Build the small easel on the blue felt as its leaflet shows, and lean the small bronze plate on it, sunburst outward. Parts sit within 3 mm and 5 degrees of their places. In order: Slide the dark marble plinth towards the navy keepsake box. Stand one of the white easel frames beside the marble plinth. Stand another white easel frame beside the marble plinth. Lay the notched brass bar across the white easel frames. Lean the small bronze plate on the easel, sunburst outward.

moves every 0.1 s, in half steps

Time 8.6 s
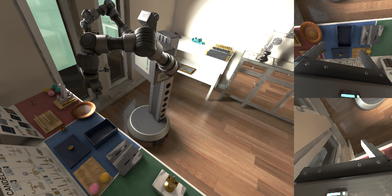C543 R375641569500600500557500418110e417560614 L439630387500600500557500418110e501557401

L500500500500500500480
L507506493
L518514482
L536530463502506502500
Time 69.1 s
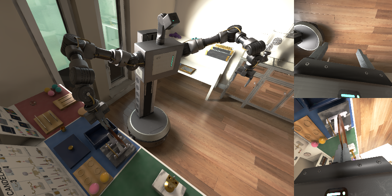C543 R458652353542589483568482571003e407576424 L695653470500600500568500427090e675577528

R502540502
R502536504
R503526506
R502518504
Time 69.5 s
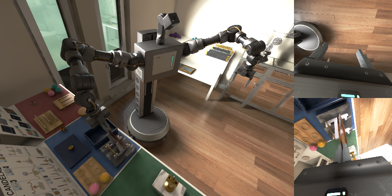C543 R458659353542589484568481571003e405580423 L695653470500600500568500427090e675577528

R502508502
R500502500
hold
hold
R500502500500500502521
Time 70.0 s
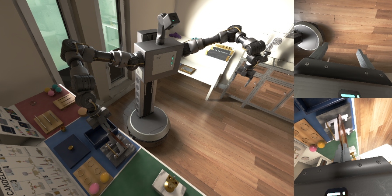C543 R458660353543589483568481571003e405581423 L695653470500600500568500427090e675577527

hold
hold
hold
hold
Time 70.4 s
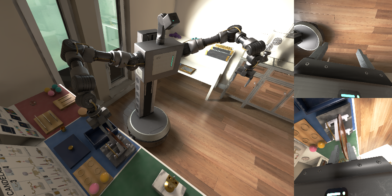C543 R458661353542589483568481571024e405581422 L695653470500600500568500427090e675577528

hold
R496492502
R491476505
R481452508500500500508
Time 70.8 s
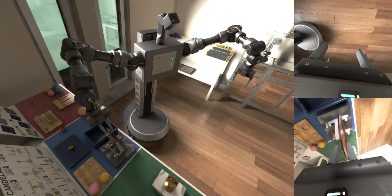C543 R457658354542589483568482571024e405580423 L695653470500600500568500427090e675577528

R471426512e503456536
R468410514500500500532e505448540
R471408512e511448537
R479424509e512458529
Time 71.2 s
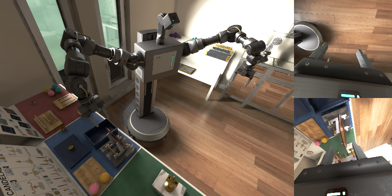C543 R451640356542589483568482571056e406571431 L695653470500600500568500427090e675576527

R489448505e510470519
R494472503e507482509
R498488500
hold
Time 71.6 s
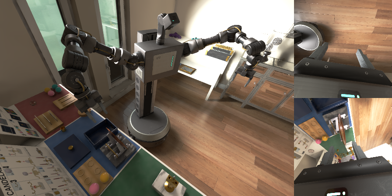C543 R450635357542589483568481571056e408567433 L695653470500600500568500427090e675577528

hold
hold
hold
hold
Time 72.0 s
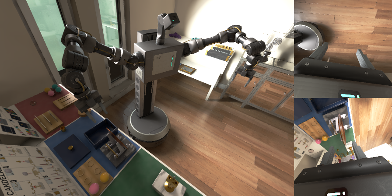C543 R450635357542589483568481571056e408566433 L695653470500600500568500427090e675577527

hold
hold
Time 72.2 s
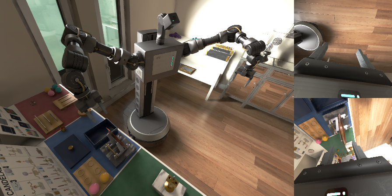C543 R450635357542589483568481571056e408566433 L695653470500600500568500427090e675577527

hold
hold
hold
hold
R500500500
done
